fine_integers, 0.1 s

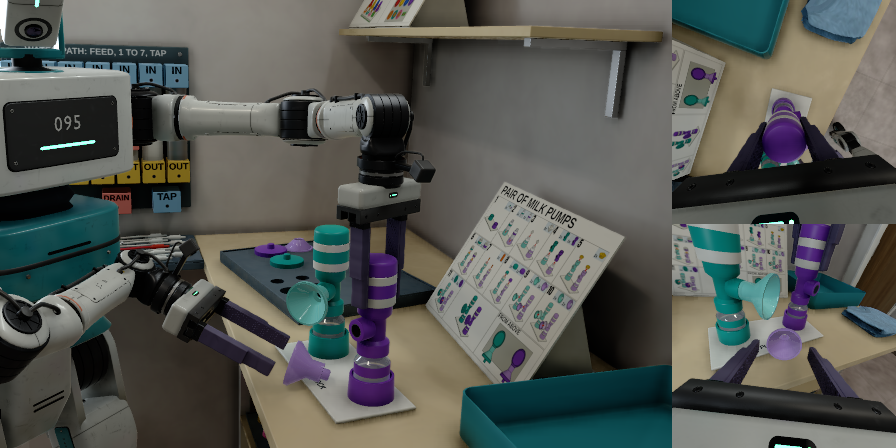R 418 142 50, 85 30 -42, 34 -94 1, 90. L 579 169 172, 1 -1 -100, -27 -96 1, 59. Base. Camera 999 -733 529, -46 85 -25, 87 49 3
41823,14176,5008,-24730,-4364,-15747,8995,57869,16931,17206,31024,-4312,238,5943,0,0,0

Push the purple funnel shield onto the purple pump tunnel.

43106,14561,4304,-24657,-4289,-15751,8995,57811,17098,16206,31086,-4310,55,4631,-1,-9,-2
